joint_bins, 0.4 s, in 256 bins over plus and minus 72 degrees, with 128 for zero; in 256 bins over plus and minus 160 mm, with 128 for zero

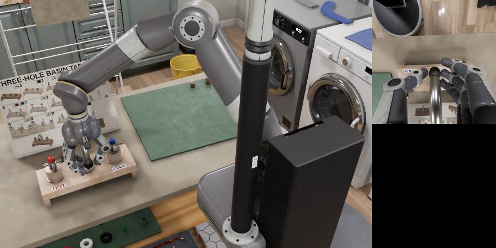R joints -30 29 25 99 -32 64 -40, 417 418 169, 0 0 -100, 12 99 0, 30, tips 0 -27 176, 30 24 177, 0 27 178, -30 24 177. Torso joints 813. Base. Camera -586 558 1054, 71 -35 -61, -45 -89 -2

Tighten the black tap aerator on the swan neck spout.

125 127 124 128 130 128 145 44 128 131 127 128 127 128 128 125 127 128 127 128 128 128 128 128
